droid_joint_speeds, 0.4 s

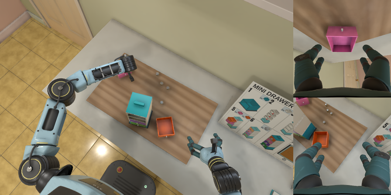R joints 14 70 -8 133 74 -65 99, 472 -219 1038, 55 40 -73, 60 -80 1, 97, tips 18 -57 131, 19 56 131, -19 56 131, -19 -57 131. L joints 91 31 -107 62 66 -78 6, 654 328 937, 27 45 -85, -85 52 0, 97, tips 19 57 131, 19 -57 131, -19 -57 131, -19 57 131. Torso joints 708. Base. Camera 250 -73 1855, 31 19 -93, 51 -86 0

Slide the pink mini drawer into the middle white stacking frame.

[0.00, 0.00, 0.00, 0.00, 0.00, 0.00, 0.00, 0.13, 0.000, 0.000, 0.000, 0.000, 0.000, 0.000, 0.000, 0.000, 0.000, 0.000, 0.000, 0.000, -0.12, -0.05, -0.01, -0.09, -0.05, 0.10, 0.04, 0.12, 0.000, 0.000, 0.000, 0.000, 0.000, 0.000, 0.000, 0.000, 0.000, 0.000, 0.000, 0.000, 0.000, 0.000, 0.000, 0.000]
